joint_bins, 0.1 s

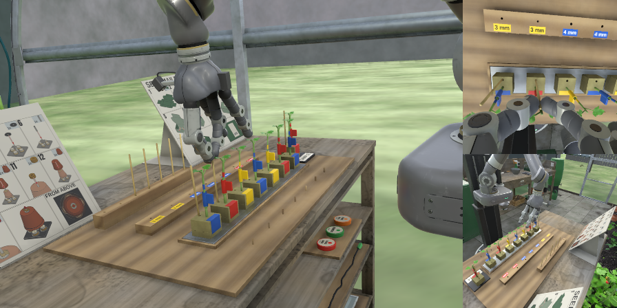R joints -53 31 -54 109 7 62 52, 557 58 164, 1 -11 -99, 18 -98 11, 0, tips 0 -13 176, 30 106 171, 0 10 178, -30 107 170. Torso joints 814. Camera -17 679 381, 62 -74 -26, -78 -62 -8

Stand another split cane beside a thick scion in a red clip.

129 128 129 129 129 127 128 0 128 128 128 128 128 128 128 128 128 128 128 128 128
